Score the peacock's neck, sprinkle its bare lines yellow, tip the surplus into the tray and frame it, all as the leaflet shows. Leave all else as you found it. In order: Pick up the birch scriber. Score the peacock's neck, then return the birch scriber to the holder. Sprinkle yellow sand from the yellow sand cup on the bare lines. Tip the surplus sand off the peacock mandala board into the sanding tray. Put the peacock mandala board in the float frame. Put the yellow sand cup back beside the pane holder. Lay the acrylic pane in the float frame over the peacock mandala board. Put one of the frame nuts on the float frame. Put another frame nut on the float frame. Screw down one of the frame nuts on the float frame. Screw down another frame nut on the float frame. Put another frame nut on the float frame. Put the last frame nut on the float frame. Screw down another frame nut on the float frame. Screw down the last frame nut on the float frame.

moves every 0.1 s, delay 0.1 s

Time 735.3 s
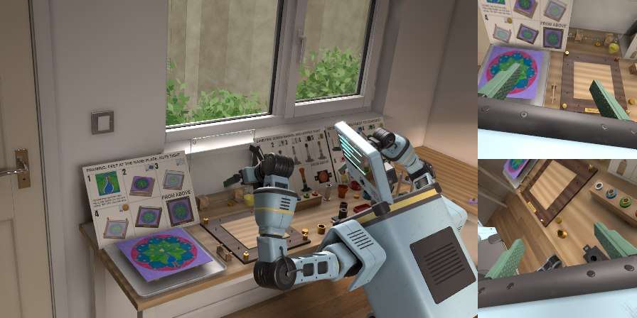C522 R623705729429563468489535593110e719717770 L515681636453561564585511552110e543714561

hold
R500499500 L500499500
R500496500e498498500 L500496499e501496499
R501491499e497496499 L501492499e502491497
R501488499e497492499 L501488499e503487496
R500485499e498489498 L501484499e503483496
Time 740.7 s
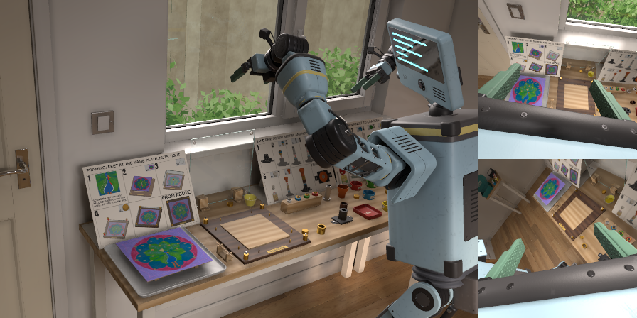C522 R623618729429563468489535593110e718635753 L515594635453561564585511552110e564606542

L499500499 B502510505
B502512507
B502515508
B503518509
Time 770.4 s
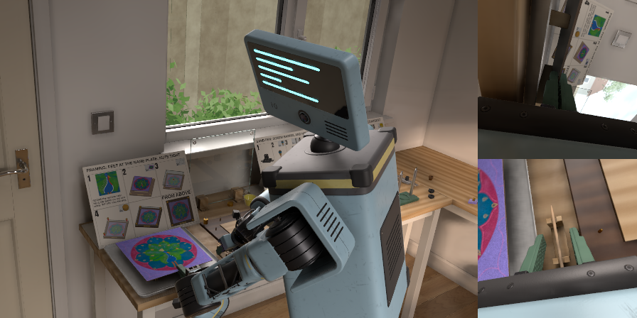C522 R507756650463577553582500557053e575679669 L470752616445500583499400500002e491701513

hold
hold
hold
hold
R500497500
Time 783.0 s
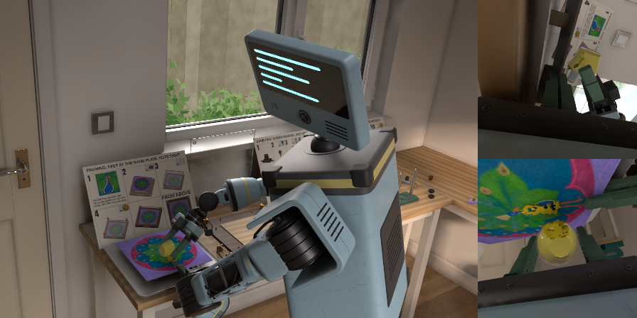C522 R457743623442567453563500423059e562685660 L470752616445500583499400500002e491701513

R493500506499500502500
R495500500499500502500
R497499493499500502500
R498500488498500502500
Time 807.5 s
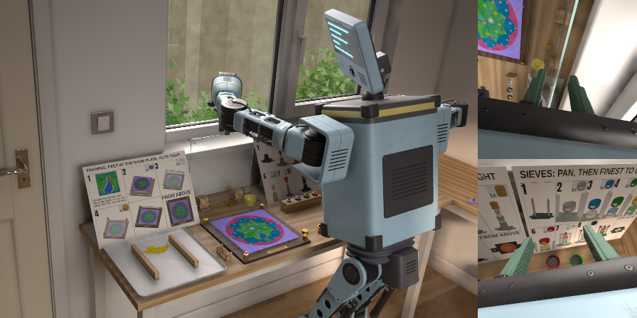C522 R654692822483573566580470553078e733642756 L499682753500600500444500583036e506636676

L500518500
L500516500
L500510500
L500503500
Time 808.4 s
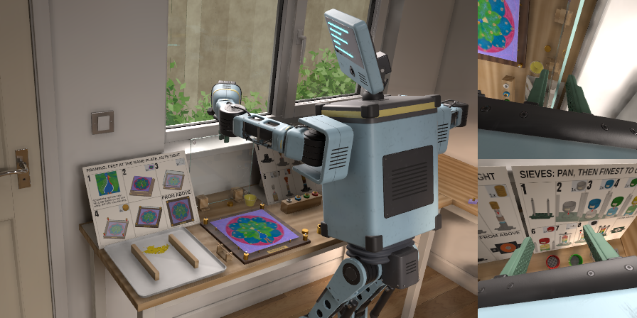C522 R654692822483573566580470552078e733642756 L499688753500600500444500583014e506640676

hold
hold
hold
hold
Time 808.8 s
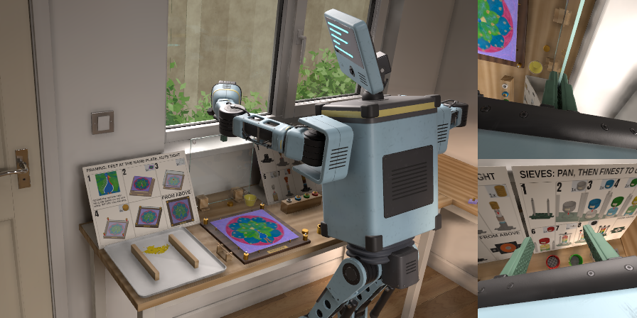C522 R654692822483573566580470553078e733642756 L499688753500600501444499583003e506640676

hold
L500492499
L500484499
L501477500
L503475500e504484503
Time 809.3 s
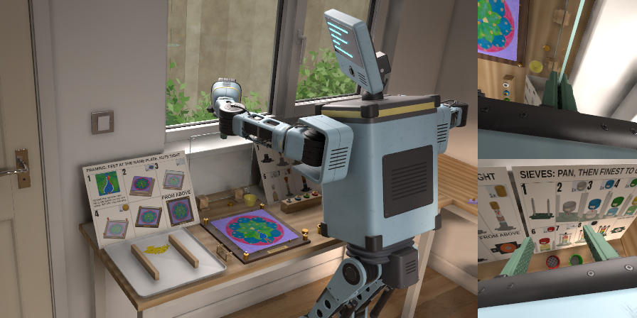C522 R654692822483573566580470553078e733642756 L499684753500600501444499583003e506638676

L504473501
L504471501
L505473502
L503476503
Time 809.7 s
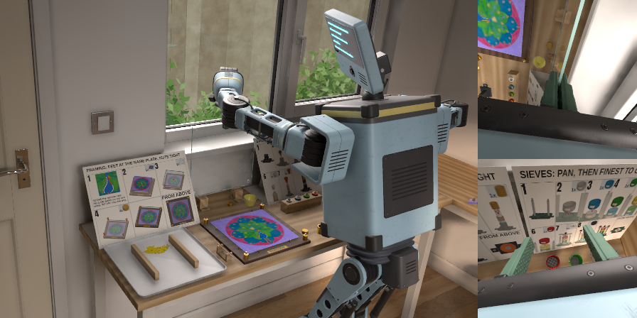C522 R654692822483573566580470552078e733642756 L501672754500600500444500583003e508631678

L502486502
L501495500
hold
hold
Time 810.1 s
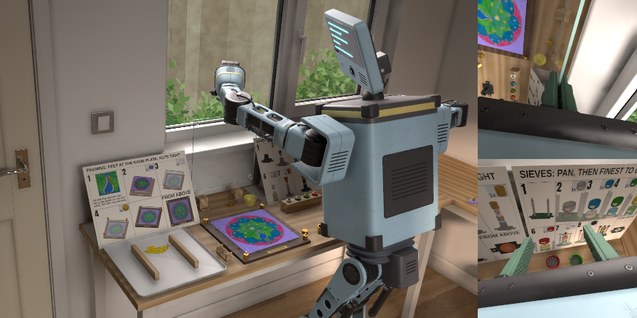C522 R654692822483573566580470553078e733642756 L501669754500600500444500583003e509629679

B499500500
B493500500
B482500500
B469500500
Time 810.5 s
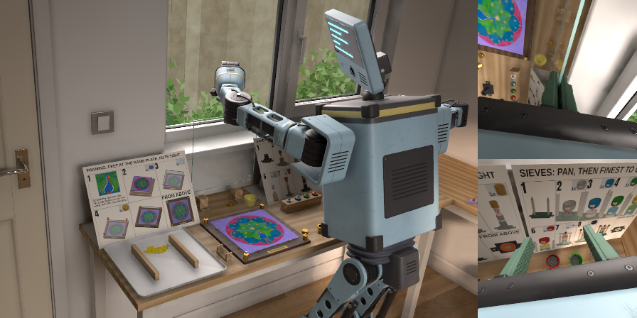C522 R655692821484573566580470553078e735642753 L502669752500600500444501583003e511629676

B457500500
B447500500
B440500499
B437500499
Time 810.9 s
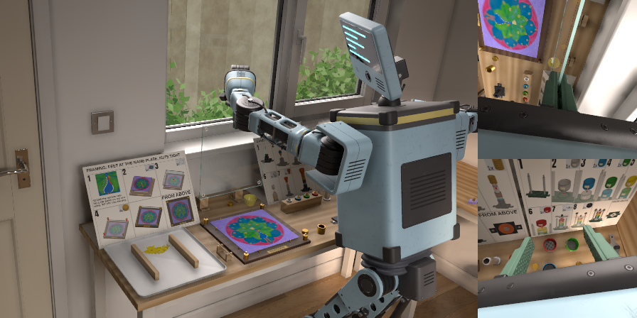C522 R666692805483573566580470553078e743642741 L513669737500600500444500583003e519629664

B435500500
B437500500
B443500500
B450500500
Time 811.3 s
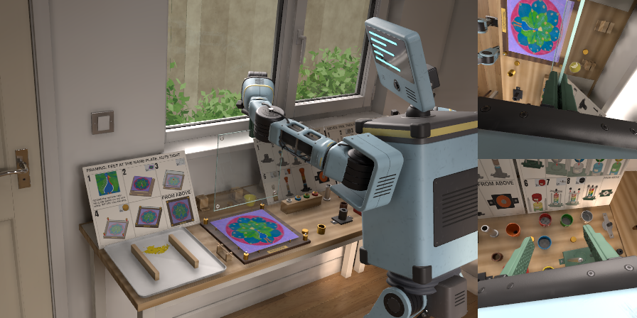C522 R683691779483573567580470552078e762642713 L530668711500600500444500583003e538629636

B460500500
B471500499
B484500499
hold
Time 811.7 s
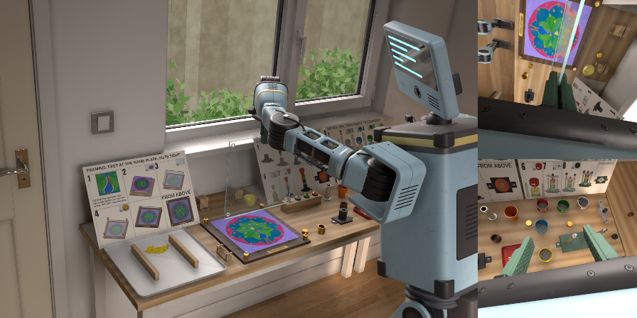C522 R691691768483573567580470552078e770642701 L538668700500600500444500583003e546629625

hold
hold
hold
hold
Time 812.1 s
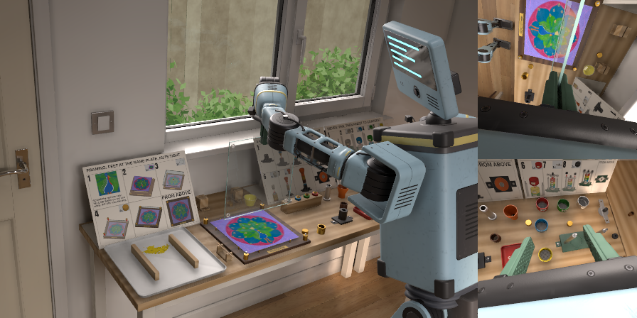C522 R690692769484573566580470552078e769642702 L537669701500600500444500583003e545629625

hold
hold
hold
L501505494505500503500
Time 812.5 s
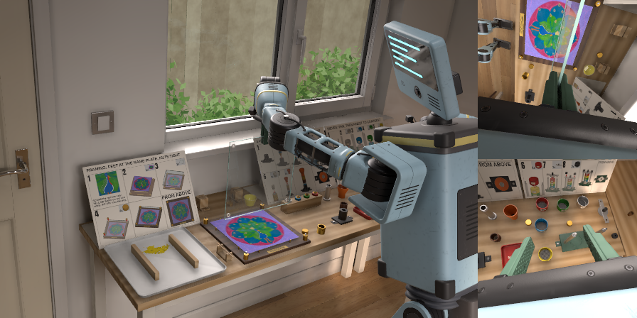C522 R690692768484573566580470552078e770642701 L537669701500600500444500583003e546629625

L504511487510500507500
L504515482512500508500
L505516481513500508500
L506518481514500509500
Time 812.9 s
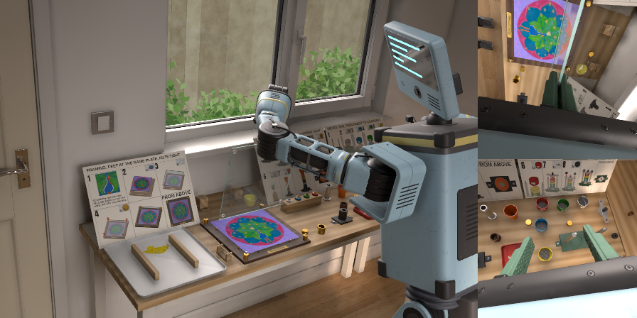C522 R690692768484573566580470552078e770642701 L539675695488598518446479581003e534635609

L507519480514500510500
L508518479514500510500
L507518479515500510500
L507518480514500509500
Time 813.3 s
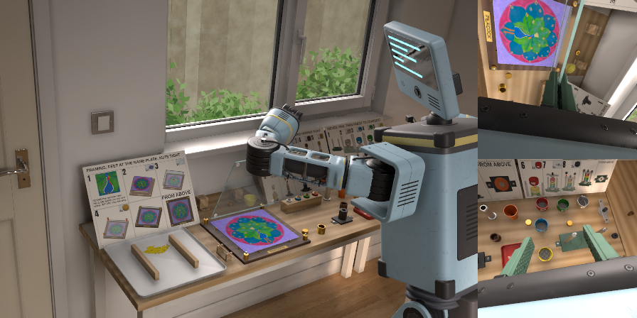C522 R691692768484573566580470552078e770642701 L542683686473588540451452573003e527641593

L506520481514500509500
L506523483514500510500
L506525485514501510500
L505527487515501510500e500521480
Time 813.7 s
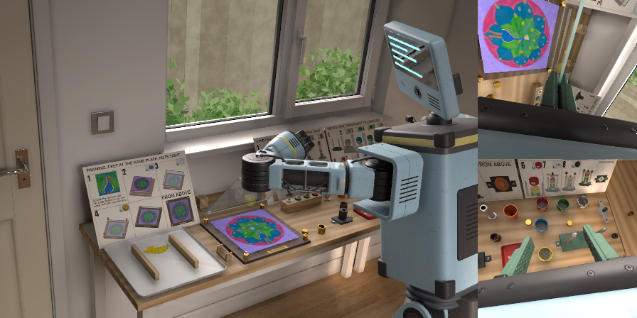C522 R691692768484573566580470552078e770642701 L545693679461572557460431560003e525649582

L505529488515500510500e501524483
L505531489515500510500e504528488
L504534491515500511500e506532490
L504534492515500511500e509533493
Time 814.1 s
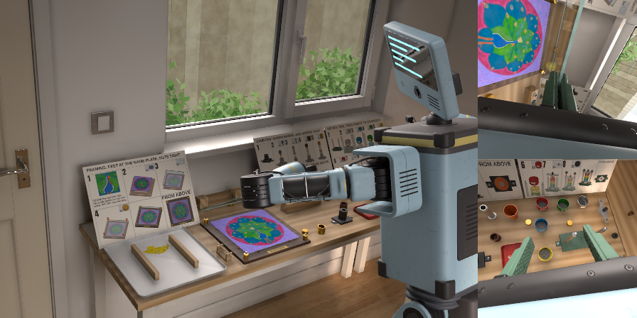C522 R691692768484573566580470552078e770643701 L547707674452551572471414542003e527661575

L505536493515500511500e511534496
L505537493516500511500e513535498
L505537493516500511500e515535501
L505537492515500511500e517534504
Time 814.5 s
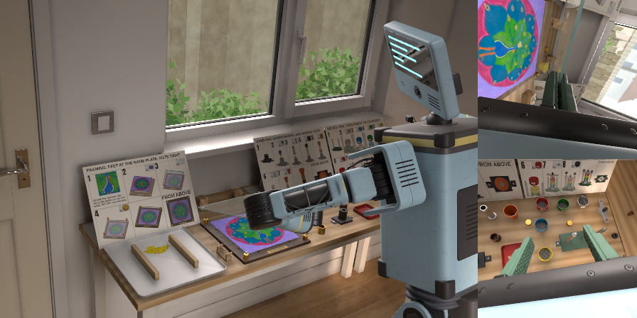C522 R691692768484573566580470552078e770642701 L549723671446525580485403521003e532676575

L505537492514501510500e519533506
L505535492512501508500e519530507
L505533493509500506500e519527508
L505529494506500505500e518523508
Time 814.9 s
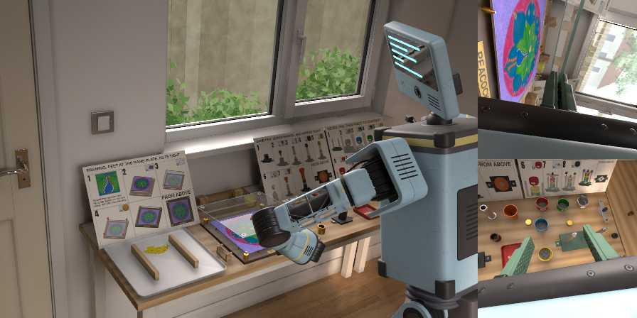C522 R690692768484573566580470552078e770642701 L552739668445505583497400504003e540689577

L504525495505500504500e516519507
L502515497504500503500
L501505499
hold
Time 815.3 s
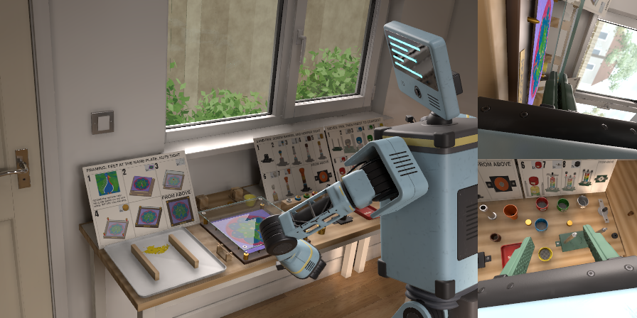C522 R690692768484573566580470552078e770642701 L553747666445500583500400500003e544694579

hold
L502502500
L504505500502500501500
L505506500503500501500
L504505500
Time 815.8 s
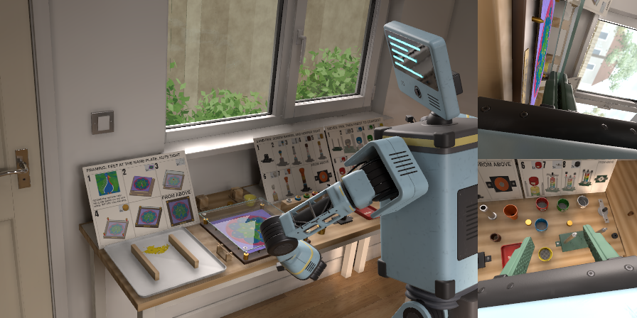C522 R691692768484573566580470552078e770642701 L554748666445500583500400500003e546696580

L503503500502501501500
L501500500
L500498500502500502500
hold
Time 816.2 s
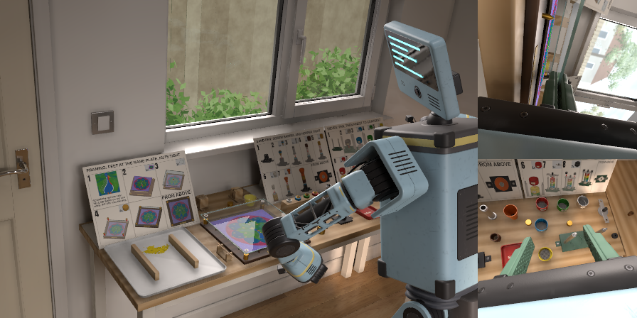C522 R690692768484573566580470552078e770642701 L555750666445499584500400499003e547696580

L500499500
L500499500502500501500
L500500500
L501502500501500501500
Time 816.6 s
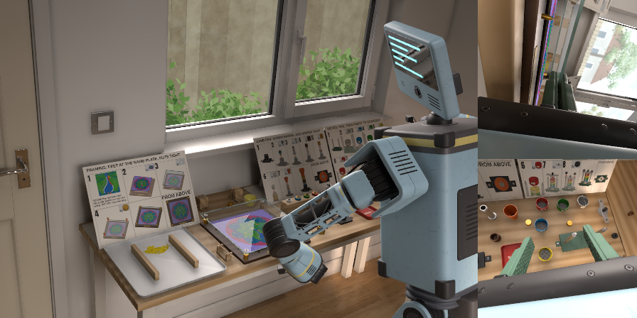C522 R690692768484573566580470552078e770642701 L555750666445498584500400498003e547697580

L500503500
L500504500
L500504500
L500504500
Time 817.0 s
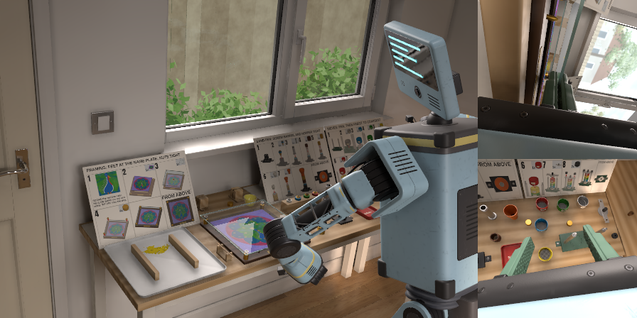C522 R691692768484573566580470552078e770642701 L555752667445499584500400499003e548698581

hold
hold
hold
hold
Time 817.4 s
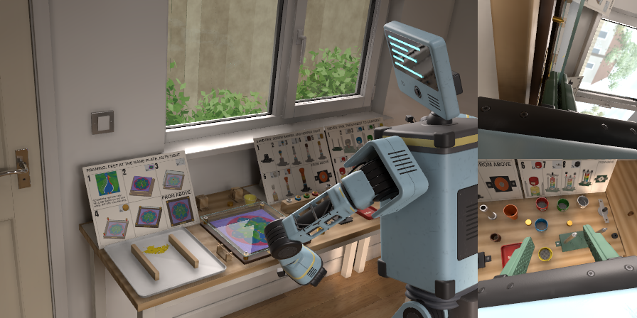C522 R691692768484573566580470552078e770642701 L555753667445499584500400499003e548698581

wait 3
R497509503496502499468 L500497500500500500510
R494518506491503498500
R492524509488504498500 L500498500
R491526510487504498500 L502500498
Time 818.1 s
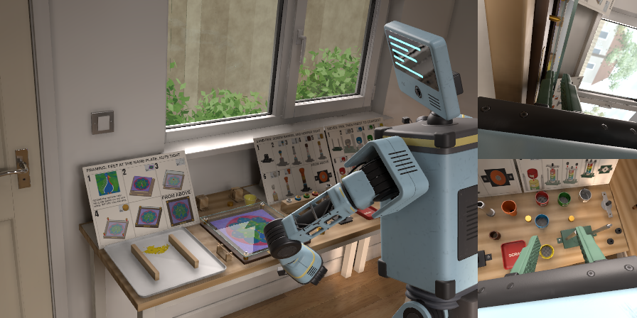C522 R689698771488580559581474552046e764643706 L555752667445499584500400499013e548697580

R491527509487504497500 L505500492
R491527509487504497500 L509500486
R491527509486504498500 L511500482
R491527509486504499500 L511499483500500499500e499500494
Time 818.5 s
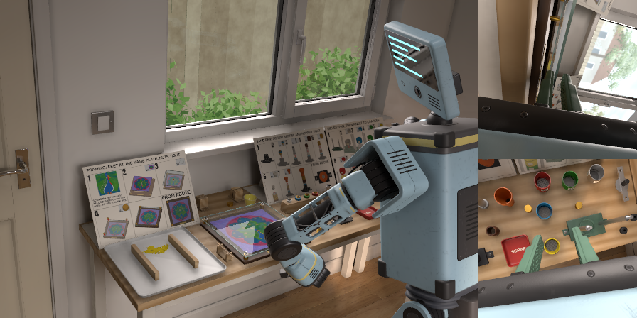C522 R685710775494591542584482551046e753646713 L558752662445499584500400499013e548698578

R491527509486504499500 L509492487499499496500
R491526508487504498500 L506482491497499492500
R490525508487504499500 L503474494494499487500
R490526508487504499500 L501468498493498484500
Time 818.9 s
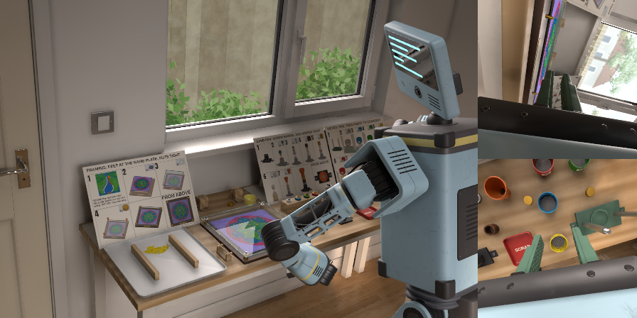C522 R681721778498597523587490549046e740651719 L561745657445510583488401504013e543693573

R491526509486504499500 L502468501493497483500
R491525509487504499500 L504471503493497484500e485479496
R492521508489504500500 L508480507492495484500
R494516506492504500500 L512489511492493485500
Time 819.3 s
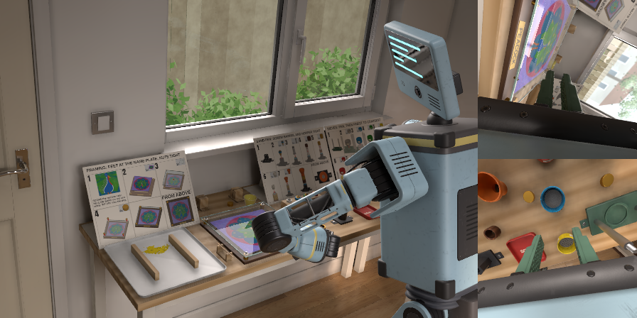C522 R677731782500600506589498546046e727655721 L562734658445529578467406512013e538686570

R497509503 L515496513492492486500
R500502501499501500500 L517499515491492486500
L518500516491491486500
L518501516491491486500e510507530
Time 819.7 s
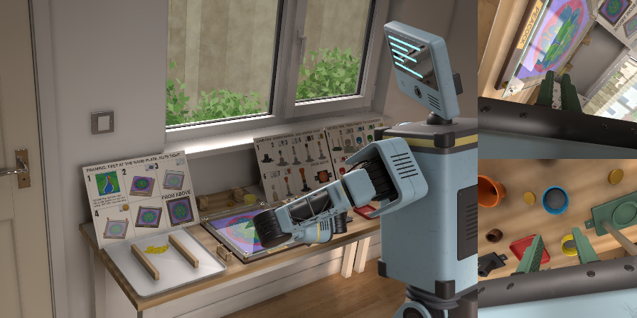C522 R676734783500600500590500543046e718658722 L570732665446553565443420519013e540688581

L518501515491491486500e511506530
L518500515492491486500e513507529
L519500515492490486500e515507527
R500500500 L519500515491491486500
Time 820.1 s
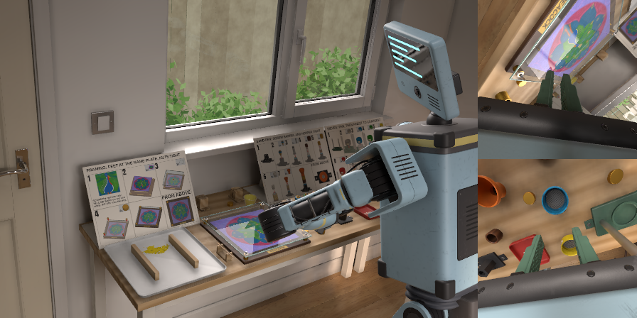C522 R676734783500600500590500543046e718659722 L577733671451571550425436518013e546691593

L519500516491491486500
L519501515491491486500
L520499515491491486500
L520499515491491486500
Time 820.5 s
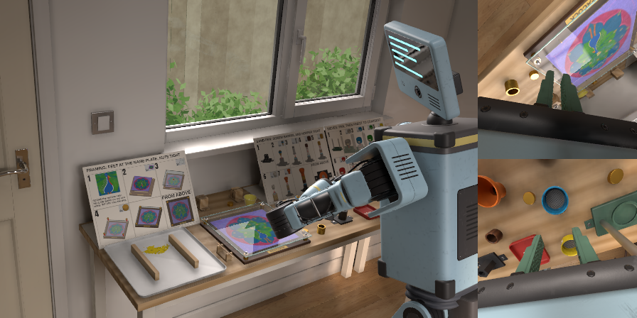C522 R676734783500600500590500543046e718658722 L584733677460585535413453516013e551693601

L520499515491491486500
L520499515492491487500
L520499515492491487500
L520499515492491486500
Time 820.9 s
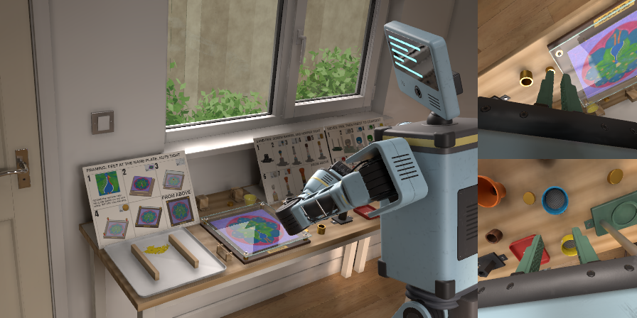C522 R676734783500600500590500543046e718658722 L594732684477596517403476507013e562695613

L520498515492491486500
L521498515492491486500e518496521
L518498513493493489500e511491519
L513498510494494491500e505489515
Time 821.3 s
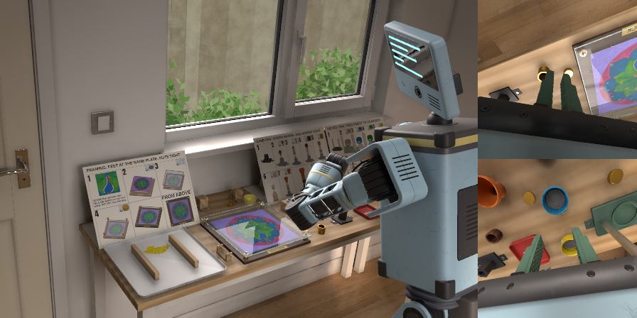C522 R676734783500600500590500543046e718659722 L602732691495600504400496496013e569693622

L507498506e501493508
hold
hold
hold
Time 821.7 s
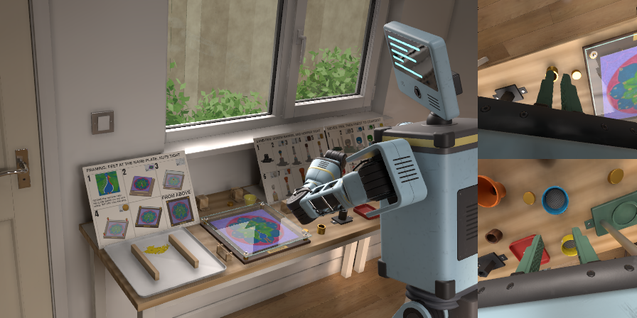C522 R676734783500600500590500543046e718659722 L604731692499600501400499493013e569691624

hold
hold
L499501500
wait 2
L500501500
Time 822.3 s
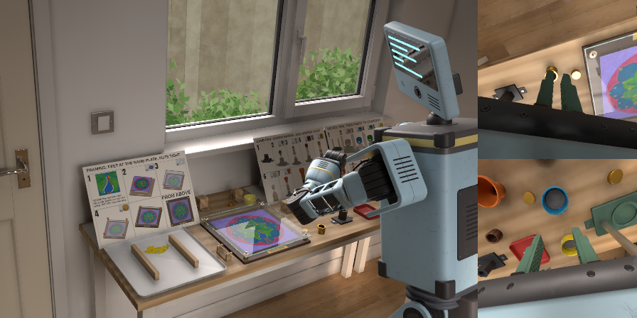C522 R676734783500600500590500543046e718659722 L604732692499600501400499493013e569691624

hold
hold
B504502500
B514509500
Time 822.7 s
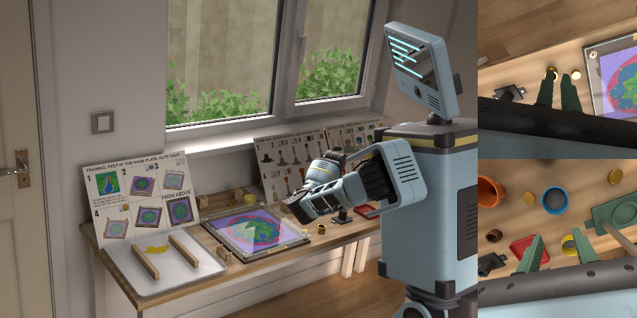C522 R676734783500600500590500543046e718659722 L604732692499600501400499493013e569692624

B527517501
B536523501
B535523501
B526517500
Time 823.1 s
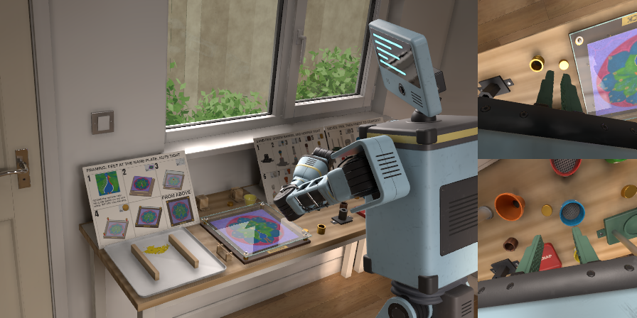C522 R660734790500600500590500543046e703659728 L588732699499600501400500493013e554692630

B512507500
hold
L504498499500500500500
hold
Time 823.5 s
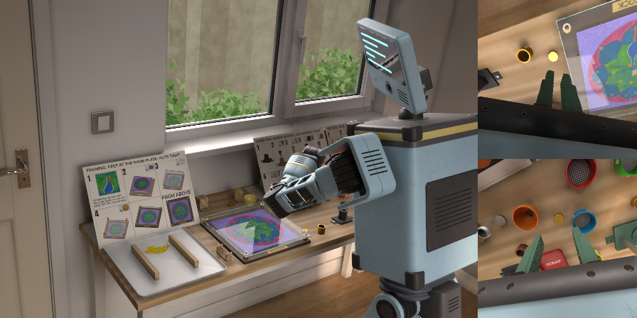C522 R658734791500600500590500543046e700659730 L586732700499600501400500493013e551692632

hold
hold
hold
hold
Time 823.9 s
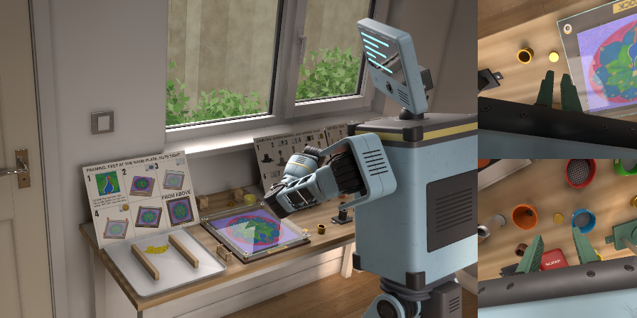C522 R657734791500600500590500543046e700659730 L586732700500600501400500493013e551692632

R501512499500508500500 L501512500500508500533
R502522498500517500500 L502523501499517500500
R502518499500529500500 L502519501499531500500
R500505501500540500500 L501505501500543499500
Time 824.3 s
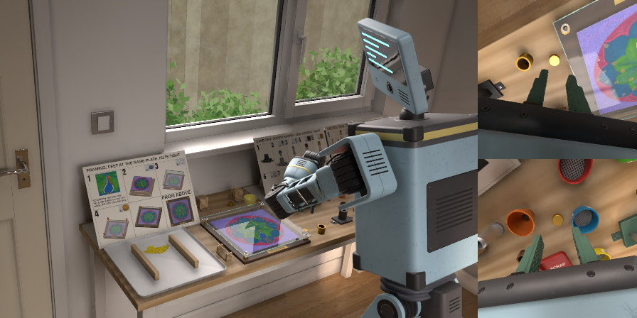C522 R658740790500600500598500520046e699662729 L586738700500600500402500519044e551692632

R500499500500545500500 L500499500500548499500
R500500499500546500500 L499501500500546500500
R501500500500545500500e501498501 L500509500500529500500
R500500500500545500500 L500516500
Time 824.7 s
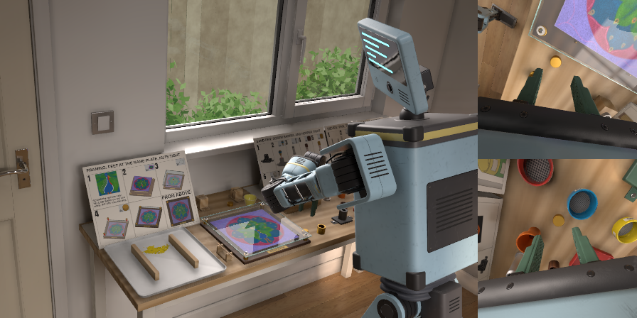C522 R658740790500600500589500455046e699662729 L586739700500600500430500571046e548688633

R500500500500546500500 L500514499
R500502499500543500500
R500509500500528500500
R500515500
